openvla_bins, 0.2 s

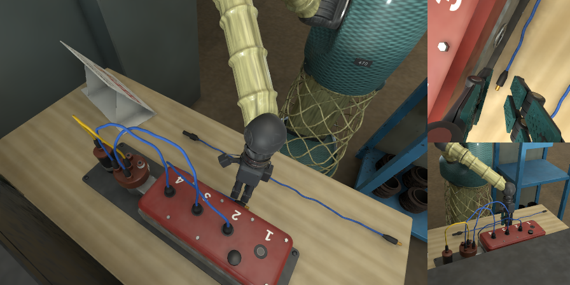R 81 134 652, -11 66 74, 36 -67 65, 29. Camera 1566, 1 -59 -81

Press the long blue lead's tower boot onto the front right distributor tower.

129 135 135 129 151 132 65
